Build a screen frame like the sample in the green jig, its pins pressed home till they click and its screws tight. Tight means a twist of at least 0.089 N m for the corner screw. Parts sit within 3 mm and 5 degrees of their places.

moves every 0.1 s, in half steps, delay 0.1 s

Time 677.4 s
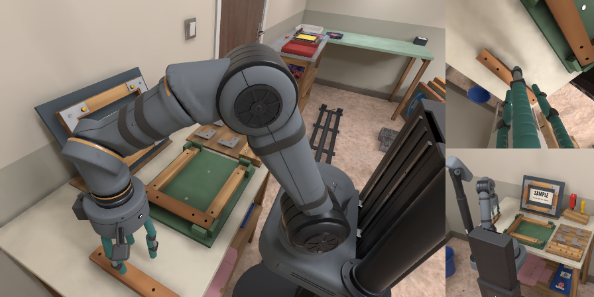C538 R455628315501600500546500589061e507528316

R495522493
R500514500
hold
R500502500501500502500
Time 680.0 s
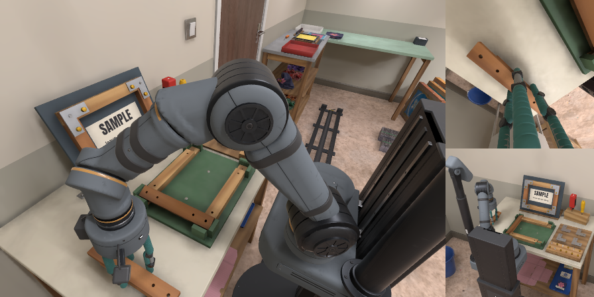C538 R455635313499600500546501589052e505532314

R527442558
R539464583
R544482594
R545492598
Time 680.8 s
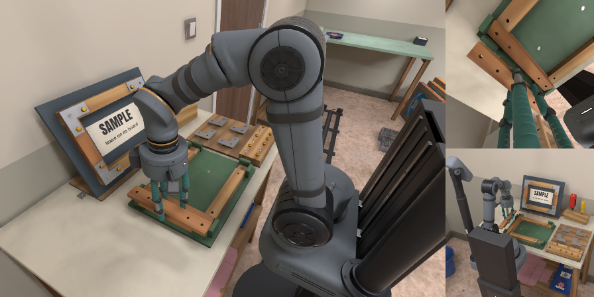C538 R471623349499600499546501589052e519521328

R545498598
R545498596
R545498598
R545498598
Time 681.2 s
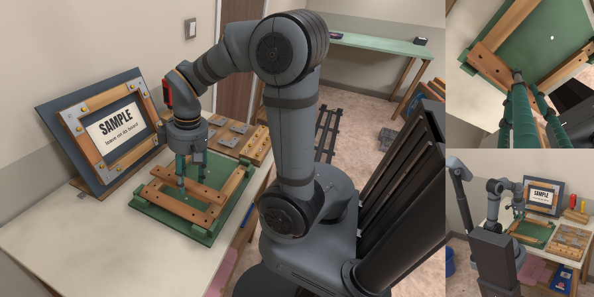C538 R481622370499600499546501589052e521520337

R544500599e495508545
R543500597
R545498596
R544498599
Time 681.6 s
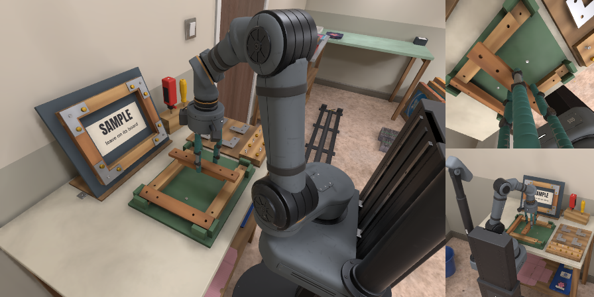C538 R491622392499600499546501589052e520521348

R542502595
R540508585
R529514564
R518520542
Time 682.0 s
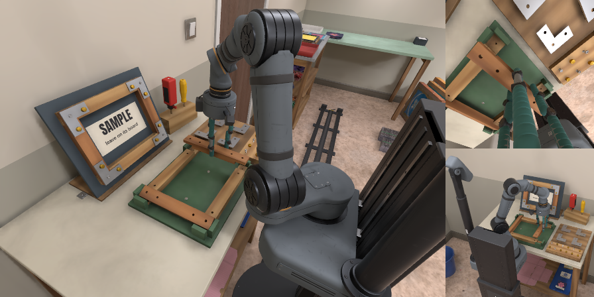C538 R500623412500600499546501589052e519523362

R508520520
R502514506
R499506498
R499502498
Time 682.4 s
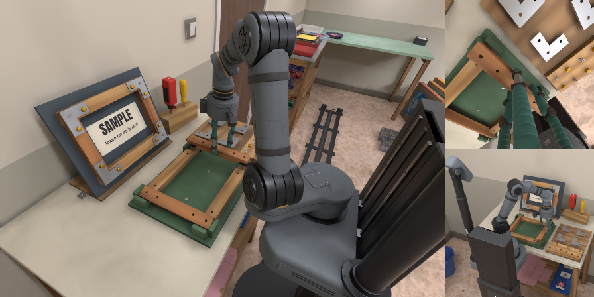C538 R502627416500600500546500589052e519525368

hold
hold
hold
R498510501500498500500
R498520501
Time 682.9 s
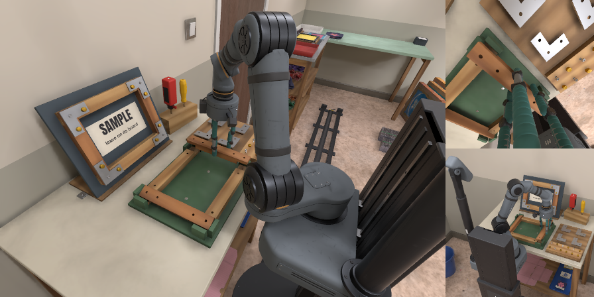C538 R502628416500600500546500589052e519525368

R498524501
R500522500
R500522500
R501524502
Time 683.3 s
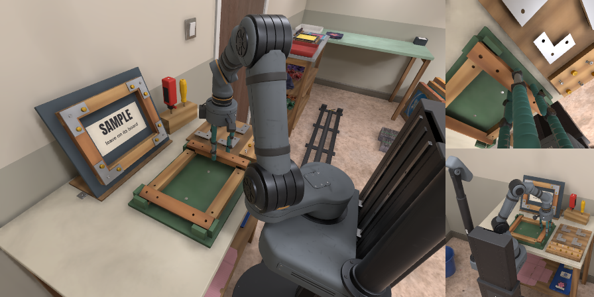C538 R501633416500600500545500589052e518526370

R503524501
R502520499
R500512500
hold
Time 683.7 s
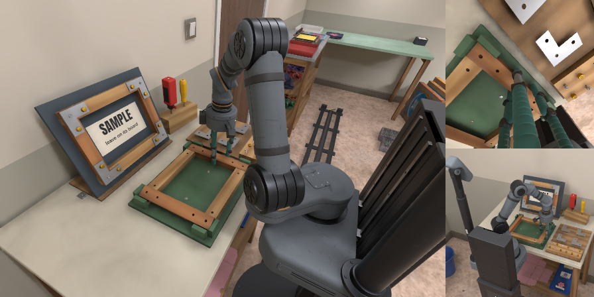C538 R501638416500600500545500589052e517528372

hold
R500502500500500500510
R500502500500500500509
hold
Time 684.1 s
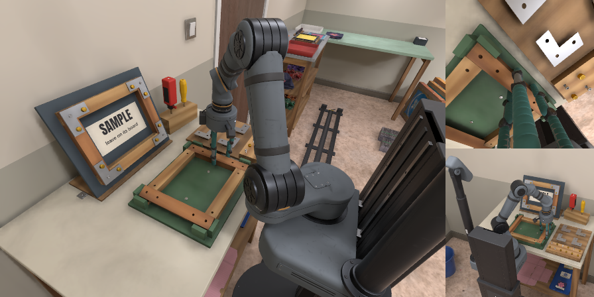C538 R501638416500600500545500589056e517528373

hold
R500490500
R500474500
R500458511500494500500
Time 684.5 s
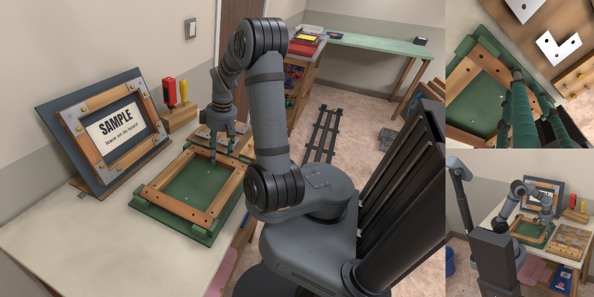C538 R501636416500600500545500589061e517528372

R502446525500484500500
R502452540500476500484
R503470555500472500500
R502488562500468500500
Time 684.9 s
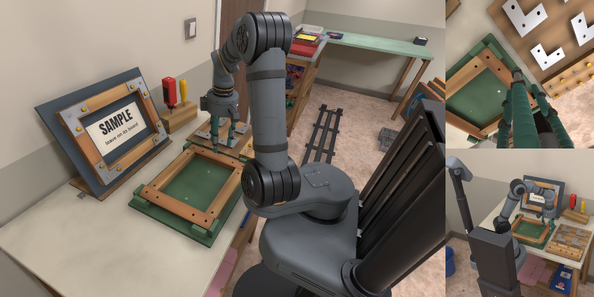C538 R502626423500600501533500595054e518526372

R503498564500466500500
R503506564500468500500
R504512566500468500500e495526556
R503520553501472502500e497528549
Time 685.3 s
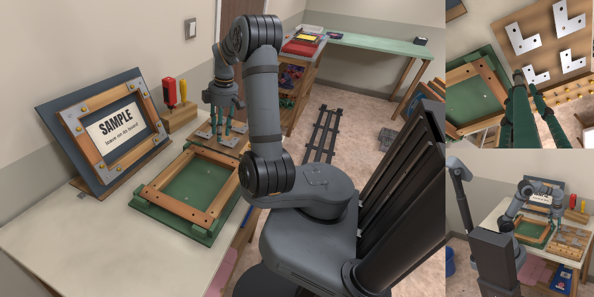C538 R502626437500600500508500600045e517528383

R501530534501480502500
R502528516503490501500
R500520506
R500512500
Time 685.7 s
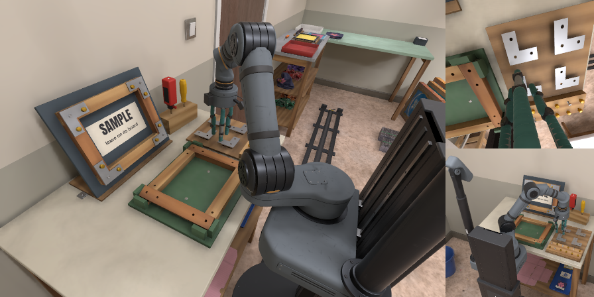C538 R503632444500600500495500600045e516533392

hold
R500502500500500500500
hold
hold
hold
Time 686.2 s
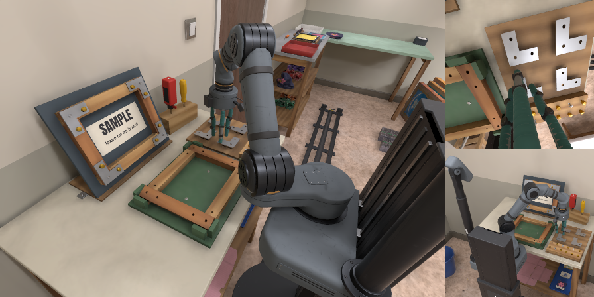C538 R503633444500600500495500600045e516534392

R500510500
R500522500500498500500
R500522500
R500516500500500500485
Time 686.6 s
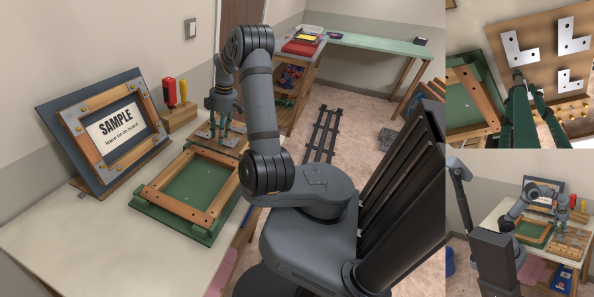C538 R503636444500600500494500600045e516535393

R499508498
R499504498
hold
hold
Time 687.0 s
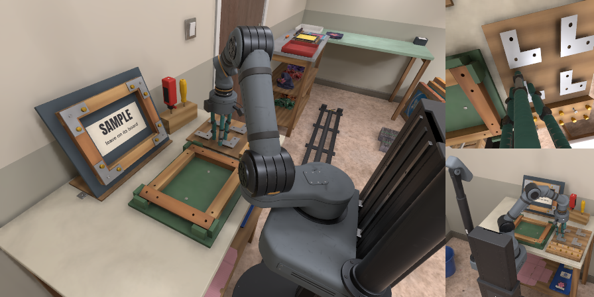C538 R503637444500600500494500600036e516536394

hold
R500502500500500500493
R500502500500500500504
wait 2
R498482501
R496462495500502500500
